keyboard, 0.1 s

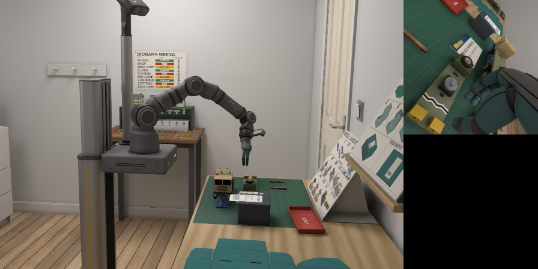R 211 477 2029, 0 100 0, -22 0 -98, 29, tips 13 18 104, 18 60 105, 4 60 105. Base. Camera 566, 0 17 99, 100 -1 0

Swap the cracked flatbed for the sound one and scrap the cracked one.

> d1 f7 w2 q1
